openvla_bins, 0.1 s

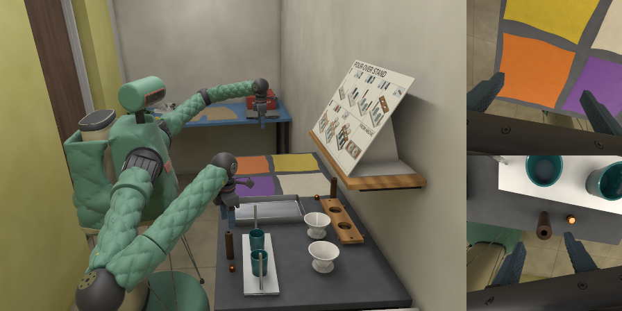R -18 226 1170, 5 92 38, 40 33 -86, 56. L 158 -178 1884, 5 92 38, 6 37 -93, 110. Base. Camera 1626, -6 -93 -38

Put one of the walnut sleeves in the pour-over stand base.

128 130 129 128 128 128 129 128 128 128 128 128 128 255 128 128 128
